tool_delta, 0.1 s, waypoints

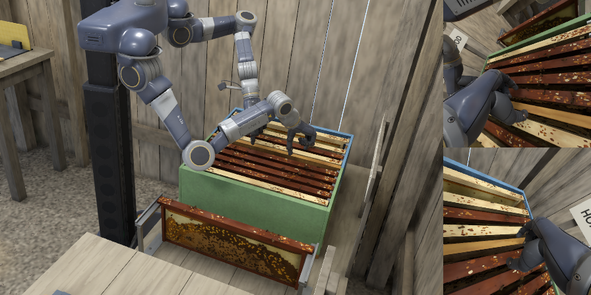R 315 763 1266, 5 100 0, 86 -4 52, 34, tips 15 13 124, 15 80 125, 7 43 74, -10 40 66, -22 39 60. L 149 763 1336, 6 100 1, -22 0 98, 34, tips 15 -13 124, 15 -80 126, 6 -44 74, -10 -40 66, -21 -39 60. Base. Camera 983, 3 52 85, 100 -6 0

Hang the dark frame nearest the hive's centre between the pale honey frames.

R490487508501504520501t500500500i500500500m500500500r500500500l501500499 L510486507498504479501t500501501i500500500m500500500r500499499l500500500 B500500500
